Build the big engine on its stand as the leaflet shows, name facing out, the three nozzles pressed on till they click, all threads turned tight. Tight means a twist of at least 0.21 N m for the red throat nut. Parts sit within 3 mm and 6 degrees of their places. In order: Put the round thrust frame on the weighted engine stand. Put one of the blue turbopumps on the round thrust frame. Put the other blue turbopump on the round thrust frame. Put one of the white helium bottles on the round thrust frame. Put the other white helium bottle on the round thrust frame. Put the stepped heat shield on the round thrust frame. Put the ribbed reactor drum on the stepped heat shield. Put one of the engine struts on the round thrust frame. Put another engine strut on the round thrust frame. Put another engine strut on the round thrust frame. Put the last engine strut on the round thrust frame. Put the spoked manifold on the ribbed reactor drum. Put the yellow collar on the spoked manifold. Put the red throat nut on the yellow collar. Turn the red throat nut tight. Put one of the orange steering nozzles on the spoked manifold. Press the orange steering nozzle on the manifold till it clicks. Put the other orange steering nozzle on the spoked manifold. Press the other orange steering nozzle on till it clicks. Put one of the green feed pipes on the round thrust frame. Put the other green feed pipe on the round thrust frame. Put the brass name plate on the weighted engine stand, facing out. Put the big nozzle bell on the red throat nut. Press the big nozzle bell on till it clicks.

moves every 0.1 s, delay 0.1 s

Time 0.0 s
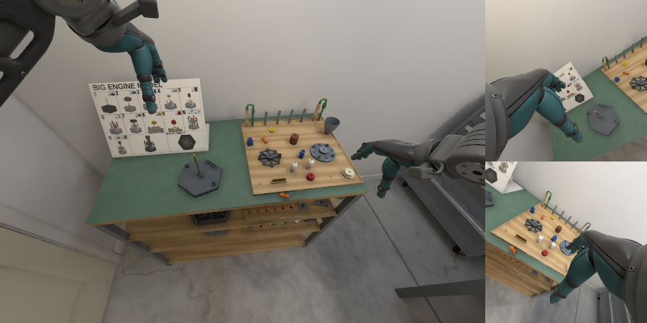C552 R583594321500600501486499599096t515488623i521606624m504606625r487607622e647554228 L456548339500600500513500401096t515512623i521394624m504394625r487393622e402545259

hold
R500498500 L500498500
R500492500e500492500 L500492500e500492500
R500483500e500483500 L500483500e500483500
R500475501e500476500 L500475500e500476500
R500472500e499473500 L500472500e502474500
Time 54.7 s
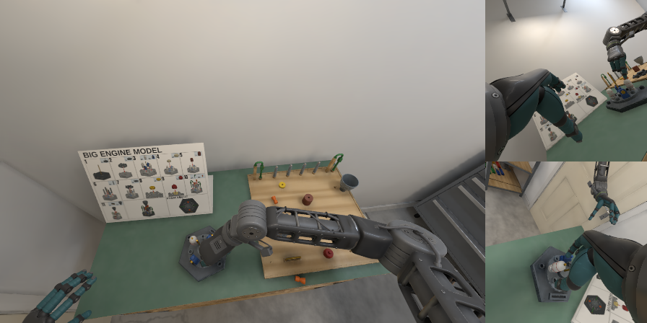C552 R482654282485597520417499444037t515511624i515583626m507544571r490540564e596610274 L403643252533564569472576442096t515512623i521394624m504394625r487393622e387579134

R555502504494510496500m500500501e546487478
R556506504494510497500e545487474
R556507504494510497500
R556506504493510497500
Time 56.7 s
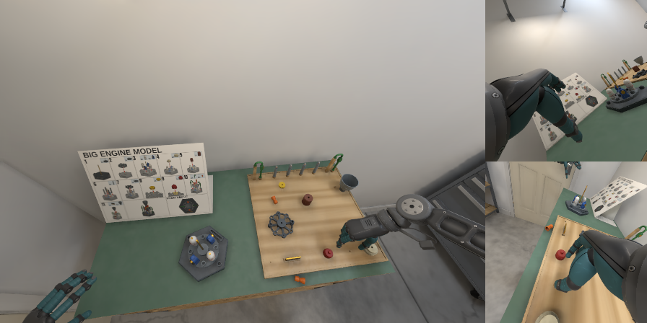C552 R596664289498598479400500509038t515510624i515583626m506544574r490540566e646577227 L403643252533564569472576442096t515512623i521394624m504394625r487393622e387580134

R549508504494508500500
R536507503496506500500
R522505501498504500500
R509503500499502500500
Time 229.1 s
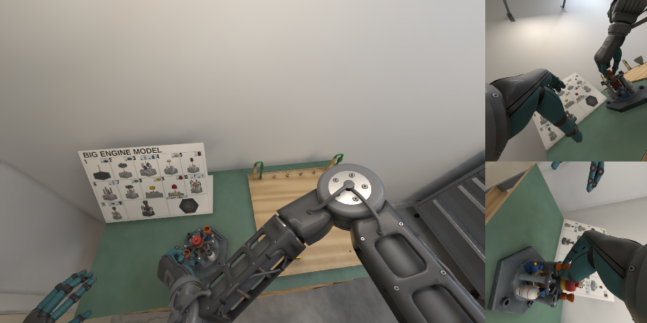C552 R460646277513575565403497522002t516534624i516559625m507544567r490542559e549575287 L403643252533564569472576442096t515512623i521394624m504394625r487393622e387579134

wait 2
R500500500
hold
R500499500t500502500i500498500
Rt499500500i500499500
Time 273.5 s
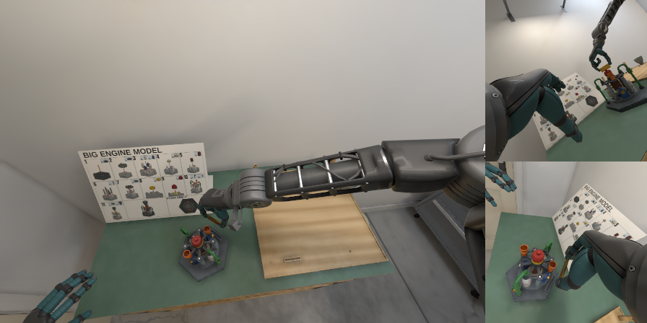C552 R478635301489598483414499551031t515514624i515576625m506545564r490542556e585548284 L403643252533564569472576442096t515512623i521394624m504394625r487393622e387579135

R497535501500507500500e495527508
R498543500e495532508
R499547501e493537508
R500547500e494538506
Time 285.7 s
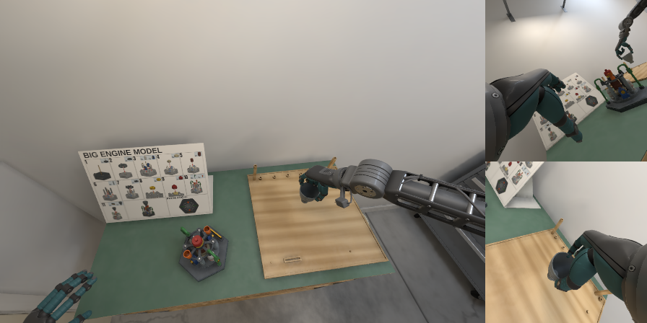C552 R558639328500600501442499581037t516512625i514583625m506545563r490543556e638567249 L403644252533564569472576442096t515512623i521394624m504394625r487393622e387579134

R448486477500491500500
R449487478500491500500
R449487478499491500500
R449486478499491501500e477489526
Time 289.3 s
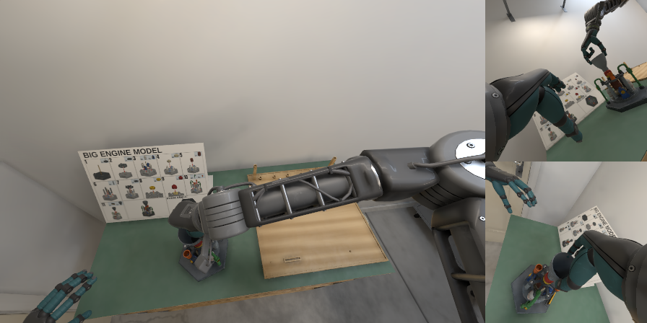C552 R467623287496600500408496540038t514511625i515584626m506545563r490543556e580555287 L403643252533564569472576442096t515512623i521394624m504394625r487393622e387579134

Rt500489500i500509500m500499503r500499502
R500498500t500489500i500509500m500499507r500499505
R501493500t501493499i501505499m500498507r500498506
R500487500t501498500m500500506r500498506
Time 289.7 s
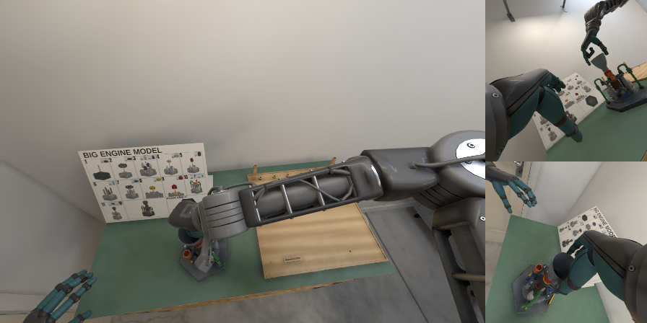C552 R467623287496600500408496540050t514503625i514592626m506544565r490542557e580555287 L403643252533564569472576442096t515512623i521394624m504394625r487393622e387579134

R500482500m500500504r500499505e502488497
R500479501m500501503e502486496
R500485501m500500502
R500494500r500500501
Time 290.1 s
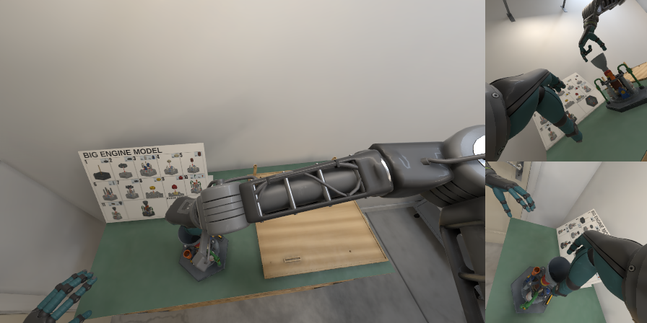C552 R467616287496600500408496540055t515499625i515595625m506543573r490540565e581551286 L403643252533564569472576442096t515512623i521394624m504394625r487393622e387579134

hold
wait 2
Rt505503500i500503500m500500501
Rt530518500i502512497m499499515r500499507
Rt553546488i506531487m498528545r499508533
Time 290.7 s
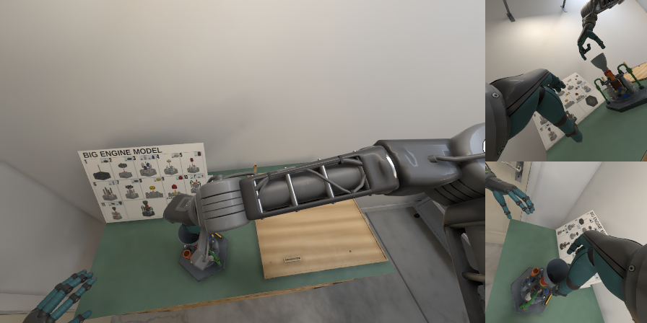C552 R467614287496600500408496540054t516500625i515596625m506543574r490540566e581550285 L403643252533564569472576442096t515512623i521394624m504394625r487393622e387579134

Rt550569469i509539478m498581544r495549553
Rt517578455i509533476m499601512r494593530
Rt487561461m500574485r494590498
Rt480535477
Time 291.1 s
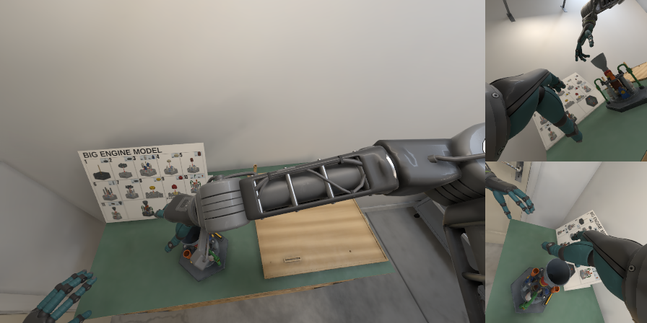C552 R467614287496600500408496540042t577570597i524636604m504618625r486589622e581550285 L403643252533564569472576442096t515512623i521394624m504394625r487393622e387579134

Rt488513491i501502498m500510491r499515489
Rt494503499m500506493r499506493
R501502500501499502500t497501501r500505494
R501506499502498504500
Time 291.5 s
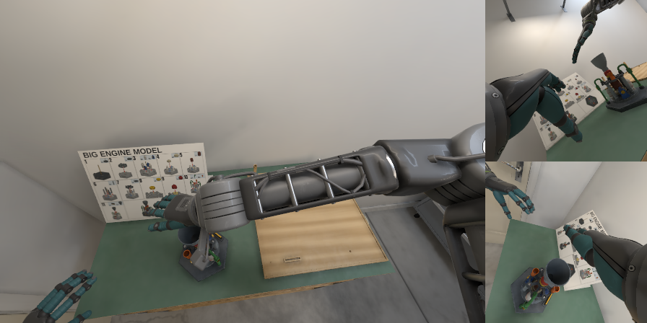C552 R467614287496600500408496540028t557604574i527643597m504651605r483641602e581550285 L403643252533564569472576442096t515512623i521394624m504394625r487393622e387579134

R503512498503497507500
R503518496504496511500
R504523495506495514500
R504525494506494515500
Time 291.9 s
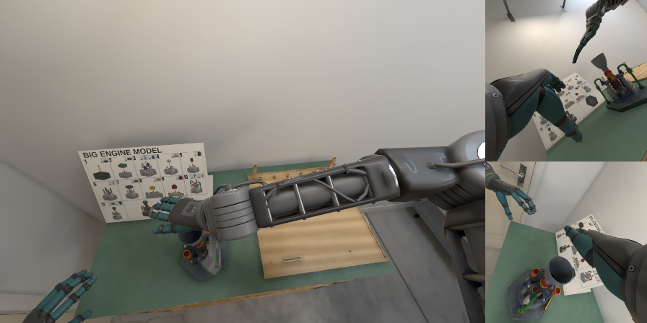C552 R467618287487599503408486536029t556604574i527643597m504653602r483645597e585555286 L403643252533564569472576442096t515512623i521394624m504394625r487393622e387579134

R503525494506494515500
R503525495505494515500
R503524495505494514500
R503524496504495512500
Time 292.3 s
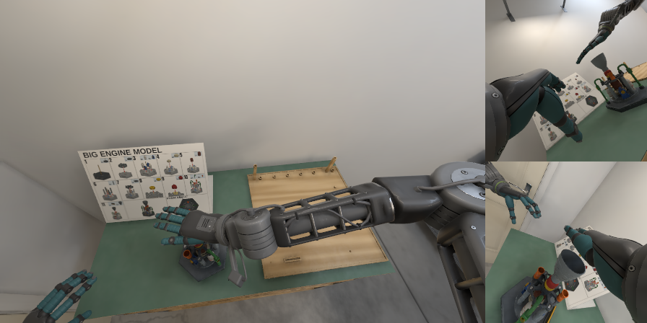C552 R468628285466594509410465527029t556604574i527643597m504653602r483645597e595573285 L403643252533565569472576442096t515512623i521394624m504394625r487393622e387579134

R502520498503497508500
R501516500501499504500
R500510500
R500508500
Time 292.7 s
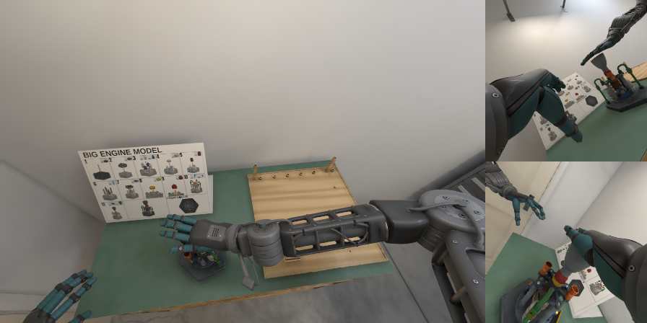C552 R469636284455589511414454521029t556604574i527643597m504653602r483645597e601588281 L403643252533565569472576442096t515512623i521394624m504394625r487393622e387579134

R501508500
R502510499
R503512498
R503514498
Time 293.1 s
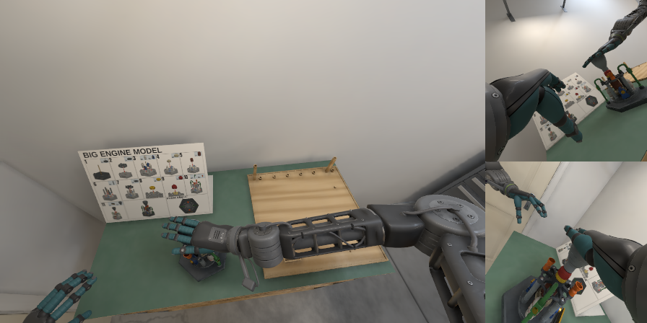C552 R469640283454588511414453521029t556604574i527644596m504653602r483645597e601591280 L403643252533564569472576442096t515512623i521394624m504394625r487393622e387579134

R503517498m500499501
R503519497r500498502
R503520498r499498503
Rr499498503
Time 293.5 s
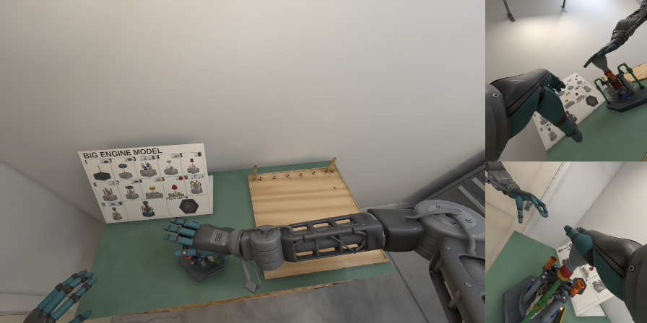C552 R469641283453587512415451519031t556604574i527646593m504654601r482647594e602594278 L403643252533564569472576442096t515512623i521394624m504394625r487393622e387580134

Rm501499502
Rr500496506
Ri500497505r501495507
R502515498i500496505e496497503
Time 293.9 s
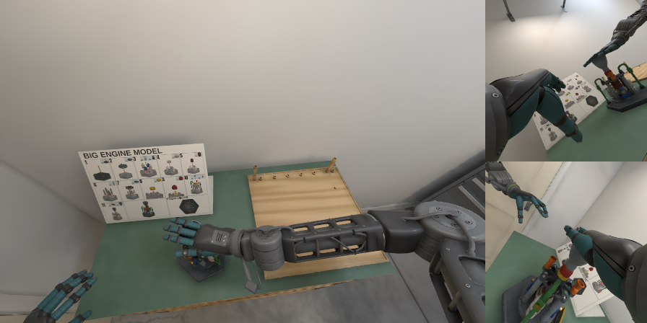C552 R470641283452587512415451519032t556604574i527646593m504655599r481649592e602595278 L403643253533564569472576442096t515512623i521394624m504394625r487393622e387580134

R500496500497501496500i500495507m500497504r501493509e493480509
R497476502497501494500i500494508m500497504r501492510
R495464504497500490500i500494507
R494462506496500485500i500498502m500500499r500498501
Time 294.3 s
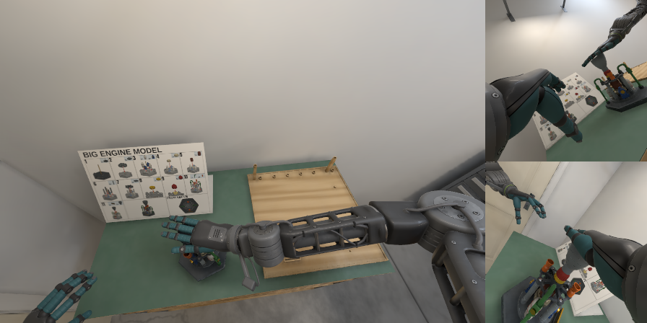C552 R469635284456589511413455521028t556604574i527642599m504652603r483643600e601588281 L403643252533565569472576442096t515512623i521394624m504394625r487393622e387579135

R495467506495500481500i500501498r500502498
R496470505495500480500i500503496m500501498r500503497e462408501
R496471505495500480500e460414491
R496472505495500481500r500501499e463431486
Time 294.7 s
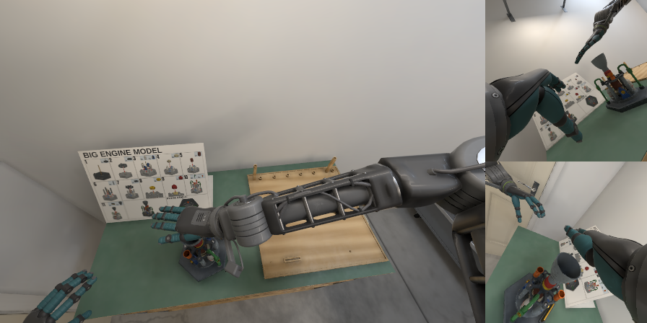C552 R468624286476597506406475523028t556604574i527642598m504653602r483645598e588556285 L403643252533564569472576442096t515512623i521394624m504394625r487393622e387579134

R496477504496501485500e473458488
R497483502496500489500r500501499e483480493
R499491500498500494500r500501498e492493498
R499496500499500498500e497498500
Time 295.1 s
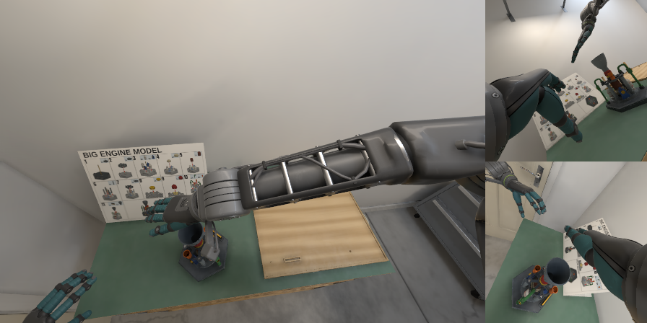C552 R467614287499600500403499523029t556604574i527643597m504653602r483646597e577536280 L403643252533564569472576442096t515512623i521394624m504394625r487393622e387579134

hold
Rr500501498
Rr500501498
Rt503498501i499499502m500499502r500501499
Rt519481511i496491510m499480516r500494505
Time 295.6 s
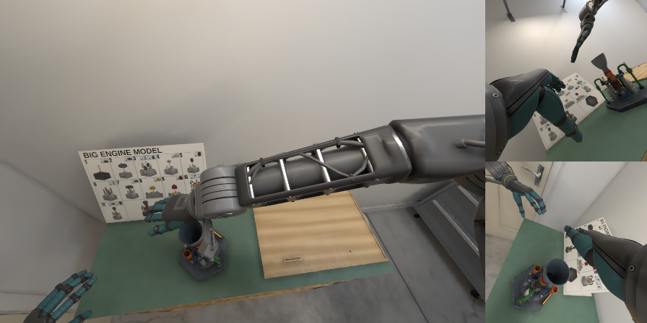C552 R467614287499600500403499524029t556604575i527643597m504653602r483643600e576535280 L403643252533564569472576442096t515512623i521394624m504394625r487393622e387579134

Rt521452530i492477520m499432522r502453521
Rt499425543i491468522m501401490r505411503
Rt455412539i493472516m503420454r506413464
Rt442430519r505450450
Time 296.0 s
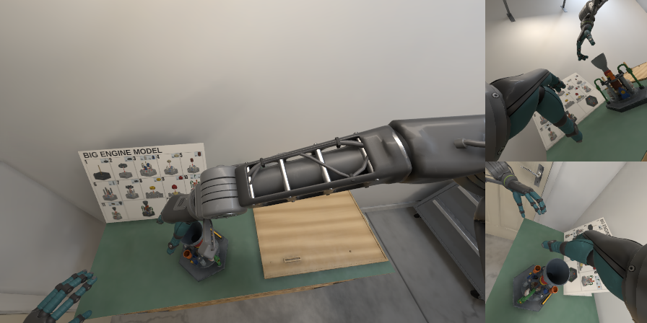C552 R467614287499600500403499524027t576559604i519622616m502580621r485590620e576535280 L403643252533564569472576442096t515512623i521394624m504394625r487393622e387579134

Rt458459503
Rm500499494
Rt492494498r500500494
hold
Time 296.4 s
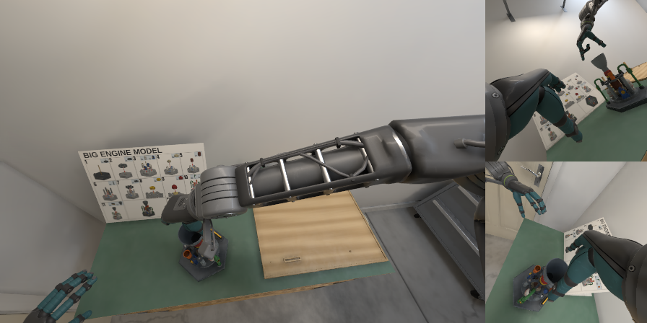C552 R467614287499600500403499524071t519489624i515605624m506544575r490540570e576535280 L403643252533564569472576442096t515512623i521394624m504394625r487393622e387579134

hold
Rt499501500i500498500r500500499
R500503499t500512502i500490502
R500507499t500511501i500490501
R500511499t500507501i500492501
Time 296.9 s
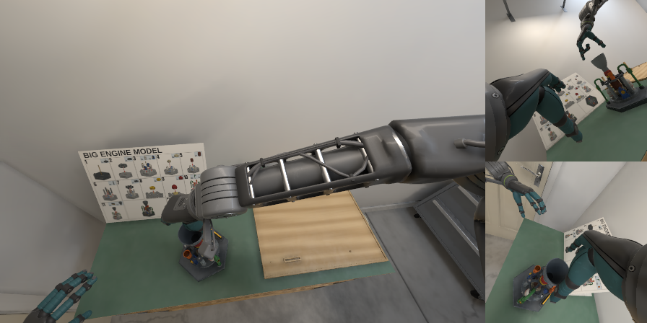C552 R467614287499600500403499524066t515492624i515601625m506544574r490540567e576535280 L403643252533564569472576442096t515512623i521394624m504394625r487393622e387579134

R499512500t500504500i500496500
R499513500t500512501i500487501m500500499r500500498
R500513500t500502500i500499500m499500500r500500499
R501512500m499500500
